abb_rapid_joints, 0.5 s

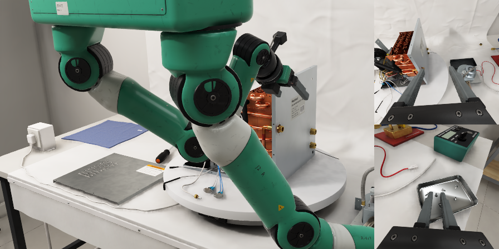R joints 28 23 54 -29 -32 -142, 449 -514 18, 51 -57 -64, -74 -67 0, 19. L joints -48 47 109 130 111 23, 440 -33 404, 80 18 -58, 22 -98 0, 64. Torso joints 291. Base. Camera -453 -716 689, 60 74 -30, 77 -64 -6
T_ROB_R: MoveAbsJ [28.5,22.7,54.4,-28.8,-32.2,-142.5], vmax, fine, tool0;
T_ROB_R: g_MoveTo 18.5;
T_ROB_L: MoveAbsJ [-48.1,46.8,109.3,130.1,111.4,22.5], vmax, fine, tool0;
T_ROB_L: g_MoveTo 63.6;
Set_torso [290.7];
Set_base [0.0,0.0,0.0];

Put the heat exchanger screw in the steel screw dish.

T_ROB_R: MoveAbsJ [27.3,14.8,77.4,-24.4,-43.2,-149.1], vmax, fine, tool0;
T_ROB_R: g_MoveTo 34.5;
Set_base [0.0,0.1,0.0];
